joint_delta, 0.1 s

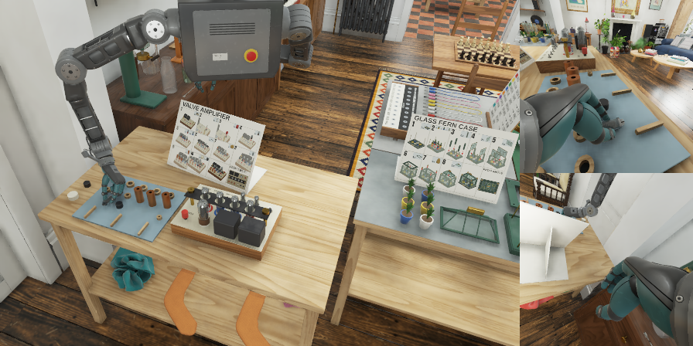R joints 44 22 -73 99 68 -62 -35, 378 76 1054, 0 -1 -100, -17 99 -1, 34, tips 15 22 125, 24 72 126, 7 71 126, -10 40 66. L joints -8 73 -79 81 100 -49 -120, -120 515 843, -48 32 -82, 55 84 0, 7, tips 15 -30 125, 15 -61 126, 6 -43 74, -10 -40 66. Torso joints 596. Base. Camera -1348 141 1936, 76 -15 -63, -17 -98 3

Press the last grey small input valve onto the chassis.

Rt500499500i500500500m500500500r500500500 L500499500499500500500493t502482493i504520492m500500497r500500497
